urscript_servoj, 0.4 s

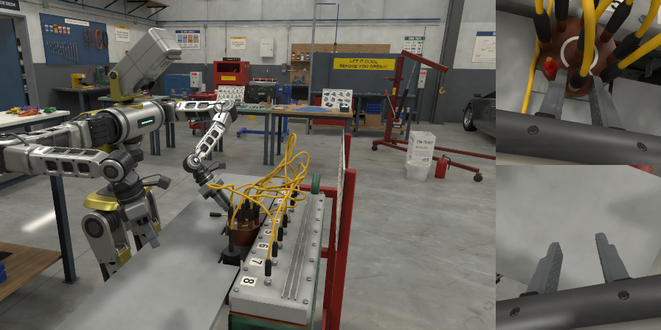R joints 96 95 -98 104 -82 71 154, 391 -452 177, 28 19 -94, 56 -83 0, 40. L joints 97 4 -125 111 43 -76 126, 432 0 83, 66 2 -75, 2 -100 -1, 27. Torso joints 470. Base. Camera 830 -1159 610, -26 92 -28, 96 27 2
servoj([1.6776, 1.6539, -1.7046, 1.8208, -1.4347, 1.2317, 2.6832]) # right
rq_move(162) # right
servoj([1.6844, 0.0706, -2.1843, 1.9460, 0.7520, -1.3198, 2.1960]) # left
rq_move(193) # left
set_torso([0.470])
set_base([0.000, 0.000, 0.0000])

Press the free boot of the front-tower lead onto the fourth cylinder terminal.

servoj([1.6823, 1.6538, -1.6982, 1.8212, -1.4331, 1.2427, 2.6854]) # right
servoj([1.7601, 0.0862, -2.1170, 2.0516, 0.8740, -1.3541, 2.2050]) # left
set_torso([0.466])
set_base([0.000, 0.000, -0.0002])
